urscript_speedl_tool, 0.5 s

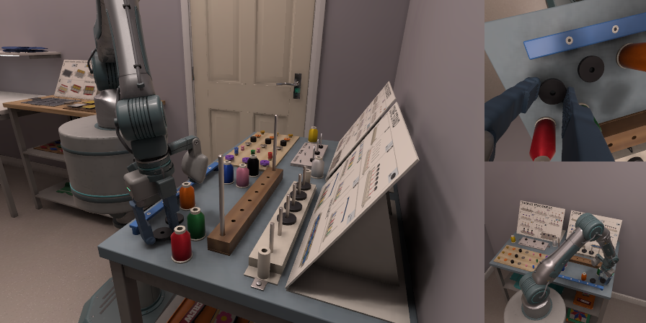R -153 374 555, 11 99 8, 79 -13 60, 41. Base. Camera 395, 0 37 93, 100 -1 0

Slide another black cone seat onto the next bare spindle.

speedl(in_tool([-0.013, 0.061, -0.182, 0.00, 0.00, 0.06]), a=5)
rq_move(171)
set_base([0.000, 0.000, 0.000])
